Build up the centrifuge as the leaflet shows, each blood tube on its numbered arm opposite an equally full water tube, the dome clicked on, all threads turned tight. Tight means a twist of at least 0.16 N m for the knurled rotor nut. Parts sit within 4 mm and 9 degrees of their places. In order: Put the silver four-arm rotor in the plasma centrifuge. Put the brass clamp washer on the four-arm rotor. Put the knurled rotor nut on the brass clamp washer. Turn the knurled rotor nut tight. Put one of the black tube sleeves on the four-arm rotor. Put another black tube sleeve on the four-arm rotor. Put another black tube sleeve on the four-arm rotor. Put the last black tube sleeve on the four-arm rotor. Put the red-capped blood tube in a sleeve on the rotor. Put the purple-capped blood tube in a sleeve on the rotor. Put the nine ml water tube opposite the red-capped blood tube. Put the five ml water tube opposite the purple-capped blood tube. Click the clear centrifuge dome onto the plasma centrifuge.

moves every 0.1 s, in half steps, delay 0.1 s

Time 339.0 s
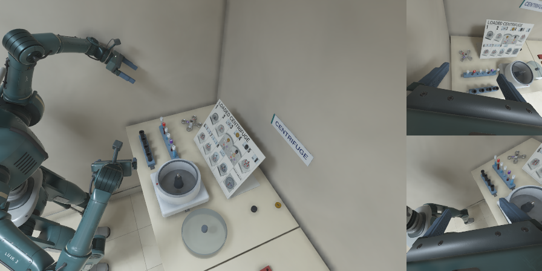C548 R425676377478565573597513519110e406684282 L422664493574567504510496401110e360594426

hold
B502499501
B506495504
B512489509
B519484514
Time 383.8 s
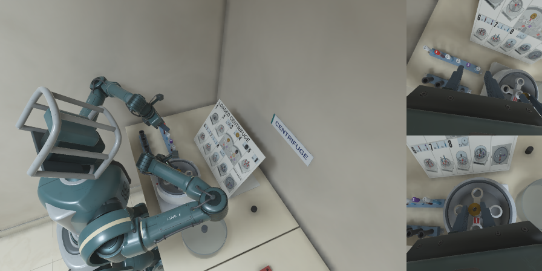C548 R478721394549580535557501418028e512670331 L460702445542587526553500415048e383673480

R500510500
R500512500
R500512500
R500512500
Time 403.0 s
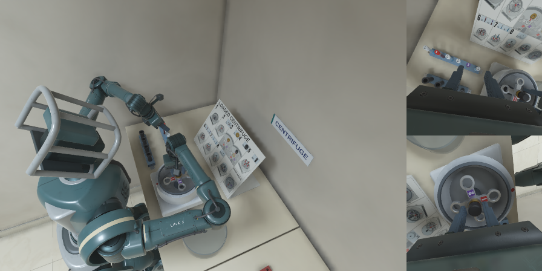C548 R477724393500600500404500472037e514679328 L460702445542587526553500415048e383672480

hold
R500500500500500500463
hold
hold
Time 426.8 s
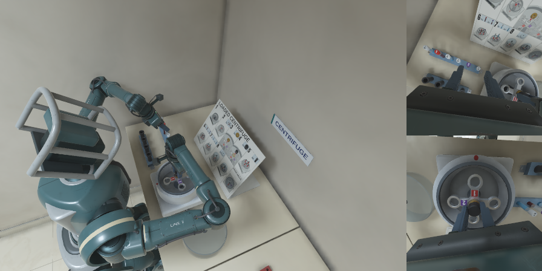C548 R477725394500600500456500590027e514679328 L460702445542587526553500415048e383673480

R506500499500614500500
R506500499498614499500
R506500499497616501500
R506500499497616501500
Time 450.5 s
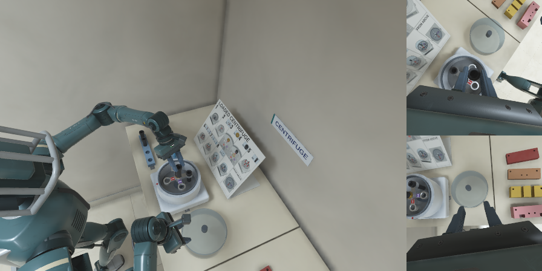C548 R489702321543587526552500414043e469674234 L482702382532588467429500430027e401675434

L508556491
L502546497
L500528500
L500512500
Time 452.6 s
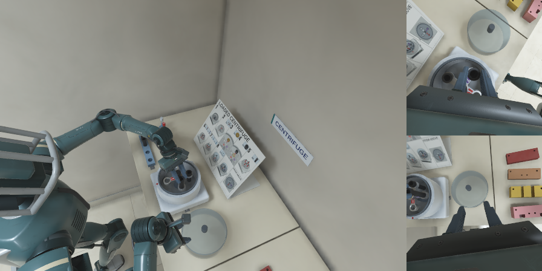C548 R489702321543587526552500414043e469674234 L483717381533588466428500431027e400683435

hold
L500510500
L500522500
L500536500
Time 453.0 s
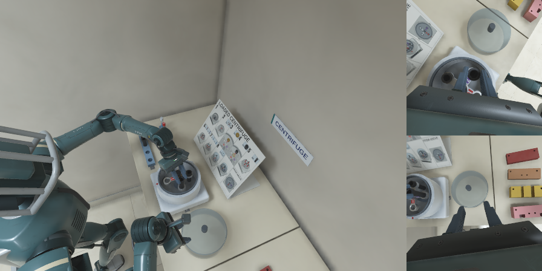C548 R489702321543587526552500414043e469674234 L483719380533588466428500431027e400684435

L500542500
L500544500
L500538500
L500528500
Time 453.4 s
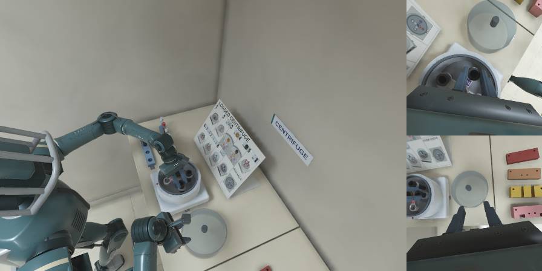C548 R489702321543587526552500414043e469674234 L483728380533588466428500431027e400688435

L500516500
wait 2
L500500500
hold
L500500500500500500512
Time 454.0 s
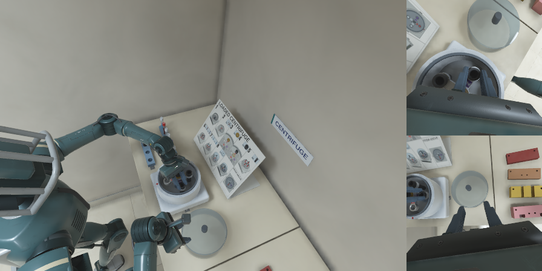C548 R489702321543587526552500414043e469674234 L483730380533588466428500431027e399689435

hold
hold
hold
L500498500
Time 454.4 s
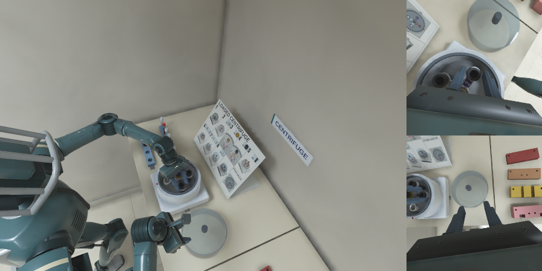C548 R489702321543587526552500414043e469674234 L483730380533588466428500431039e399689435

L500490500
L500478500
L500456500
L498438503
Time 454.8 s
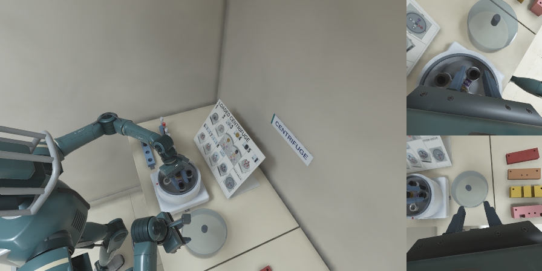C548 R489702321543587526552500414043e469674234 L483725381533588466428500431039e400687435

L490434515500494500500
L480440530499486502500
L467460550500478500500
L455480566500472500500
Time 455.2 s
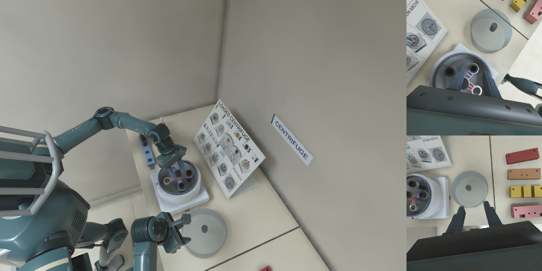C548 R489702321543587526552500414043e469674234 L479713387536588469435500424039e395681439

L449492576500468500500
L446498580500466500500
L445500581498466499500
L444500583498466499500e415494537
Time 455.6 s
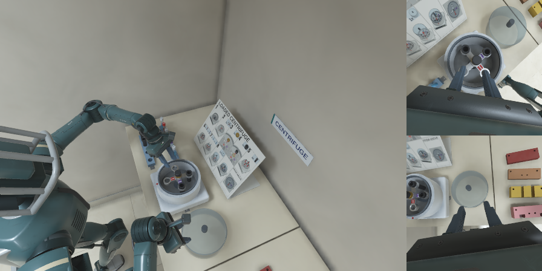C548 R489702321543587526552500414043e469674234 L467712404543588479455500411039e379681449

L444500583500466500500
L444500583500464500500
L444502583500464500500
L443502582500466500500
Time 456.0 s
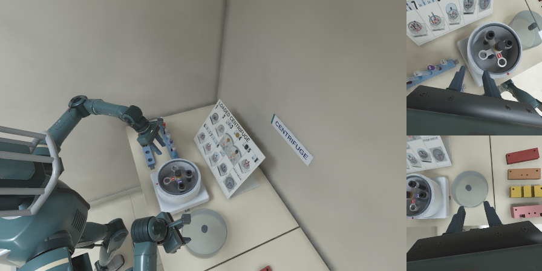C548 R489702321543587526552500414043e469675234 L455712421548587490480500402039e361680454

L444506580500466500500
L445512579500466500500
L448526578500466500500
L449538576500468500500
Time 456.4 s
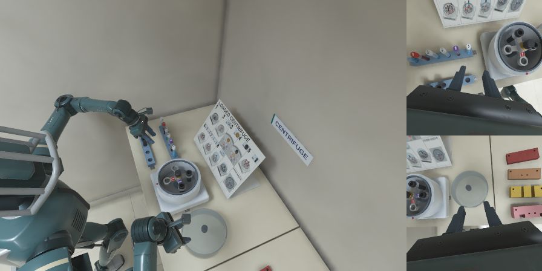C548 R489702321543587526552500414043e469675234 L443714438550587503506500400039e345682456

L448552574500470500500
L449560572500470500500
L452564569500470500500
L456560562502474501500
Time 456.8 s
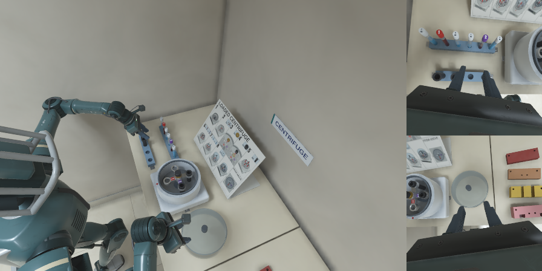C548 R489702321543587526552500414043e469675234 L432727454548587513528499404039e332685454

L465552549502480501500
L475544534500486500500
L485530519500492500500
L494514508
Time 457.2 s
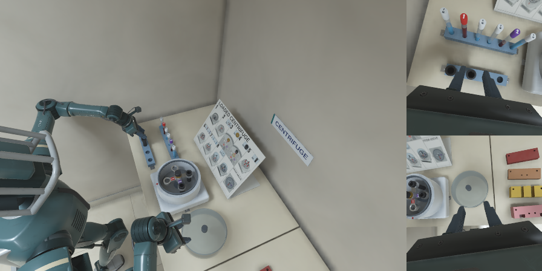C548 R489702321543587526552500414043e469675234 L427736462546587519538500408039e326686453

L500506500
hold
hold
L500500500
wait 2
L500508500500498500500
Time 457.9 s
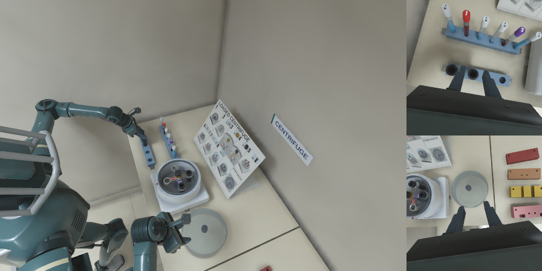C548 R489702321543587526552500414043e469675234 L427737462546587519538500408039e326686453

L500518500
L499528497
L499532497
L499526497
